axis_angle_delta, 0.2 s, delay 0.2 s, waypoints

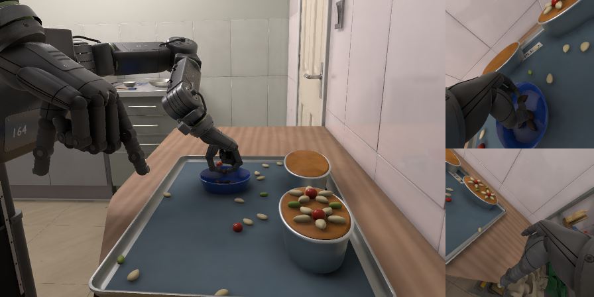R 419 -310 1166, 0 0 -100, 99 13 0, 61, tips 12 -11 103, 13 89 104, 5 36 62, -8 33 55, -18 33 50. L 448 192 975, -1 0 -100, -97 -25 0, 4, tips 15 -27 90, 16 -50 91, 5 -38 55, -8 -35 49, -18 -34 44. Base. Camera 607 -600 1273, -19 94 -28, 98 19 -2

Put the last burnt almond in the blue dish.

right position: 0.0 0.1 0.0; rotation: 0.37 0.54 0.76 0.6; gripper: 6.1; thumb: 0.0 0.1 0.0; index: 0.0 -0.1 0.0; middle: 0.0 0.0 0.0; little: 0.1 0.0 -0.1
left position: 0.0 0.0 -2.0; rotation: -0.04 -0.54 -0.84 0.6; gripper: 0.0; thumb: 0.1 -0.3 -0.1; index: 0.0 0.3 -0.1; middle: 0.0 0.0 0.0; ring: 0.0 0.0 0.0; little: 0.0 0.0 0.0
base: 0.0 0.0 0.0
